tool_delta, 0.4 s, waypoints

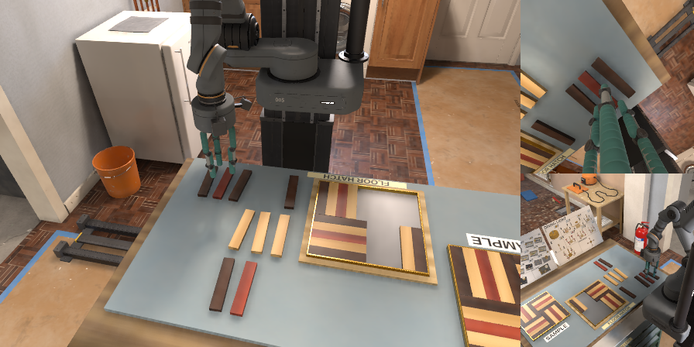R -126 607 764, 0 100 0, -97 0 25, 44. Base. Camera 667, -2 64 77, 100 4 0

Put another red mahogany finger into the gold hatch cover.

R498500527499500500500 B500500500
